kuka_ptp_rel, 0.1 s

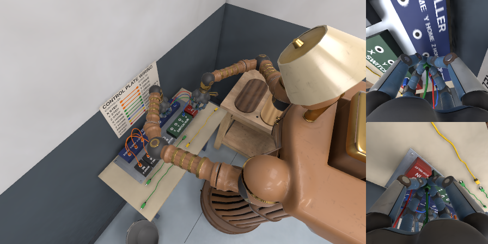R joints 68 74 -97 128 68 -83 -22, 572 -251 128, 17 13 -98, 12 98 15, 9, tips 0 -14 178, 14 0 178, 0 15 178, -15 0 177. L joints 8 77 -91 66 84 -78 -101, 770 -104 90, -2 -14 -99, 92 38 -7, 9, tips 0 12 176, 13 0 178, 1 -16 178, -16 -1 176. Torso joints 393. Base. Camera 230 510 1221, 28 -46 -84, -86 -50 -1

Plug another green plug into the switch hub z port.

R: GRIP(0.0)
L: PTP_REL {A1 0.02, A2 -0.13, A3 -0.02, A4 -0.05, A5 -0.09, A6 0.07, A7 -0.06}
L: GRIP(0.0)
